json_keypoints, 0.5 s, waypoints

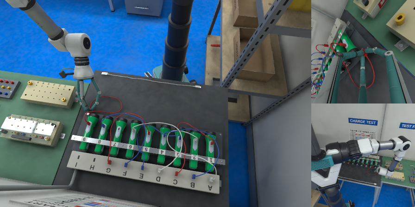R 248 -588 834, 66 -28 -70, -65 26 -72, 7, tips 0 -3 199, 13 5 199, -12 5 199. Base. Camera 668 -429 1594, -39 16 -91, 40 92 0
{"arm": {"points": [168.4, -554.7, 917.5, 256.4, -591.2, 843.4, 239.0, -584.1, 824.1], "thumb": [0.0, -3.0, 198.7], "index": [12.6, 5.2, 199.1], "middle": [-11.9, 5.2, 198.8]}, "base": [0.0, 0.0, 0.000]}

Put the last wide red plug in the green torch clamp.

{"arm": {"points": [170.7, -554.7, 918.3, 256.5, -590.2, 841.6, 243.6, -584.9, 827.3], "thumb": [0.0, -2.1, 198.4], "index": [1.6, 3.6, 195.9], "middle": [-1.1, 3.0, 195.1]}, "base": [-0.1, 0.1, -0.001]}
